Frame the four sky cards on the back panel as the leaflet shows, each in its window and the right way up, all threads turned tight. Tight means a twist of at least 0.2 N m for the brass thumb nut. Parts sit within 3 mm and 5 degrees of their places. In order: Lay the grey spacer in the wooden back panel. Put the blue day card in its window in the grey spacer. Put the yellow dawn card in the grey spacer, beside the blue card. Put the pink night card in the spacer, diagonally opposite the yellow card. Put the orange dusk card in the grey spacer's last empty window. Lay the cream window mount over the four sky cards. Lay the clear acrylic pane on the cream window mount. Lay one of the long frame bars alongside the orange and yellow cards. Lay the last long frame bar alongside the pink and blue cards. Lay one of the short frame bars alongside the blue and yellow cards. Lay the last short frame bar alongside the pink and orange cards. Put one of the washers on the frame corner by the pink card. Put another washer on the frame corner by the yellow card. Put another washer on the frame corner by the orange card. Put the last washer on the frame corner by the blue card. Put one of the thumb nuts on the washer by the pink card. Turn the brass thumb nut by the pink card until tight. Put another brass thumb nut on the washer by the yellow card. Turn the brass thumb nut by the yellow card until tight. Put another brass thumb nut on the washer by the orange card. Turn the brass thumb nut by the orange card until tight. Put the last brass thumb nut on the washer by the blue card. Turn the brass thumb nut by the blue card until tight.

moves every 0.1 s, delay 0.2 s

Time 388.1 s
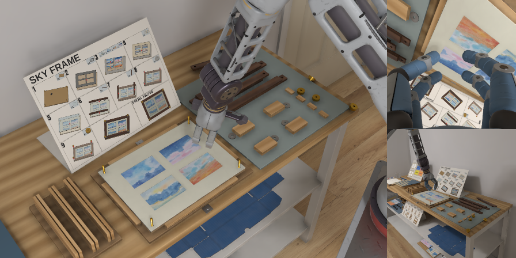C546 R511745483490596527467522408033t518475646i518524646m482524646r482476646e550599443

R505502515493516500500
R505503514493516500500
R506504518493521500500
R509506531490534501500
R513508543487547502500
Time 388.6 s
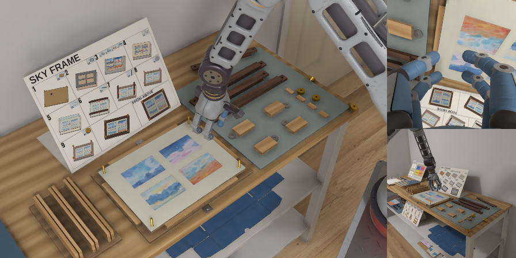C546 R513747490496598518443513419033t518475646i518524646m482524646r482476646e552602450

R515509547489553502500
R516509547493555502500
R516510547497555502500
R517510547499555501500
R516510546500554500500
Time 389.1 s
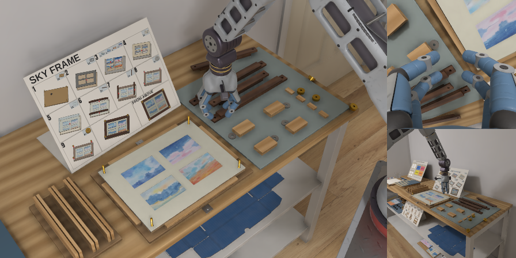C546 R520751510500600500401500487033t518475646i518524646m482524646r482476646e557613466

R514509542501550500500
R511506532501538500500
R507504521500524500500
R503502510500512500500
hold
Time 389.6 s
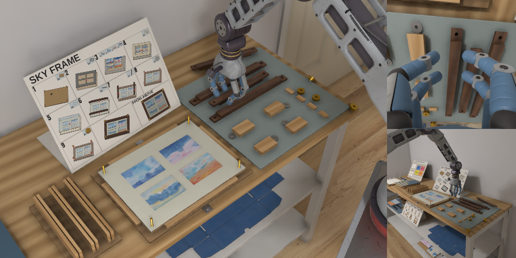C546 R528755534499600500432500574033t518475646i518524646m482524646r482476646e564624478

R500499500501500500500
hold
R502501502
R509504508
R518507515
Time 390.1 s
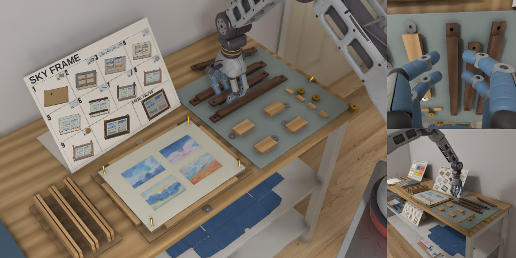C546 R528756535499600500437500578033t518475646i518524646m482524646r482476646e564625479

R526511523
R531513527
R532514529
R528514525
R519515517
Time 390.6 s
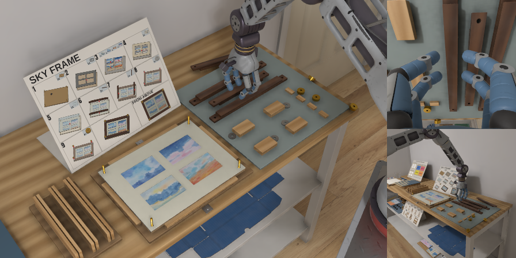C546 R541761546499600500437500578033t518475646i518524646m482524646r482476646e570630485

R511515509
R505517504
R502518502
R500518501
R500515500
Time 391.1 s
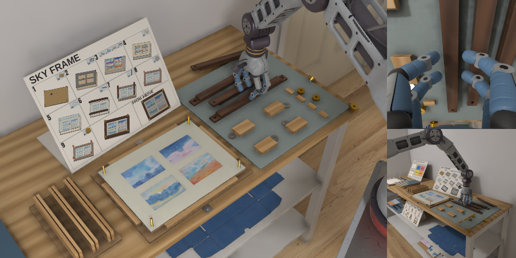C546 R548768553499600500437500578033t518475646i518524646m482524646r482476646e575639491

R500508499
R500502500
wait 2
Rt500502500i500499500m500498500r500502500
Rt500505500i500495500m500496500r500504500
Ri500492500m500496500
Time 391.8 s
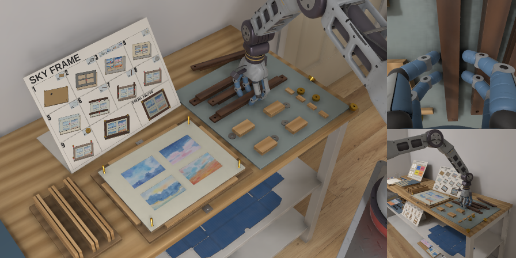C546 R548774553499600500437499578033t518476646i518524646m482524646r482476646e575644492

Rt500504500i500496500m500496500r500504500
Rt500504500i500499500m500496500r500504500
Rt500499500i500501500m500496500r500499500
Rt500508497i500488496m500489496r500511496
Rt500520491i500470486m500472487r500528487
Rt500531484i500458475m500459475r500542475
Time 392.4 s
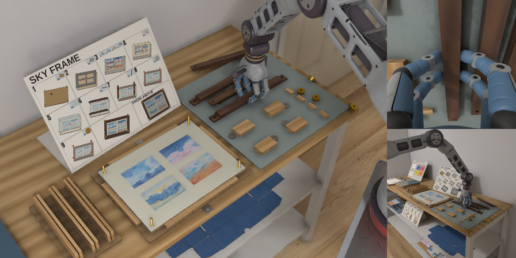C546 R548774553499600500437499578024t518480647i518520647m482520647r482480647e575644492

Rt500532483i500457473m500458473r500543473
Rt500531483i500458474
Rt500530483m500459474r500541474
Rt500529484i500459475m500460475r500540475
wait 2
R499488499
R498476496
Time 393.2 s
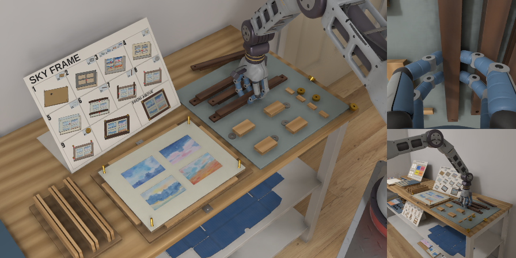C546 R548774553499600500437499578019t518483645i518518646m482518646r482482645e575644492

R490476480
R481486463
R475492451
R475494447
R474496445
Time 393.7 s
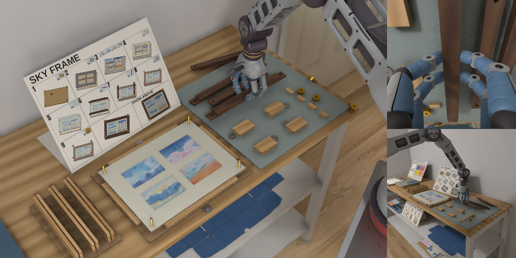C546 R544766545499600500437499578019t518483645i518518646m482518646r482482645e572633487

R473496445
R473497446
R473496446
R474496446
R474496445
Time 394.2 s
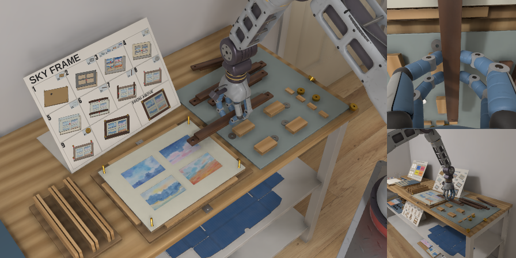C546 R530764516499600501437499578019t518483645i518518646m482518646r482482645e560621474

R473496446
R473497446
R474496446
R474496446
R474496447
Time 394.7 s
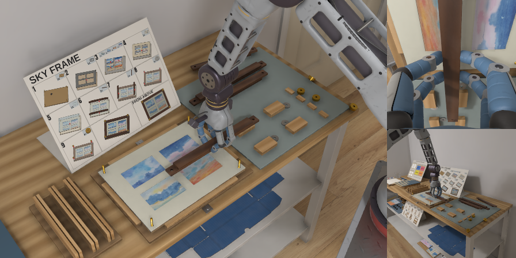C546 R515762486499600501437499578019t518483645i518518646m482518646r482482645e547614458

R476497451
R482498462
R488499475
R494499488
R498499496
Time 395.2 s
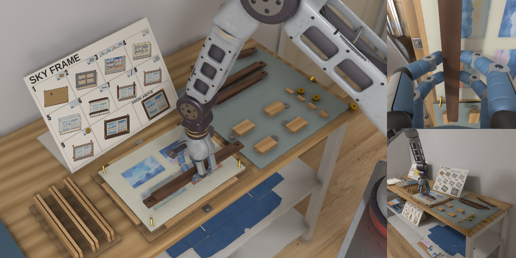C546 R503760460500600501437499578019t518483645i518518646m482518646r482482645e537611441

hold
hold
R504502494500499500500
R509504488
R509505488
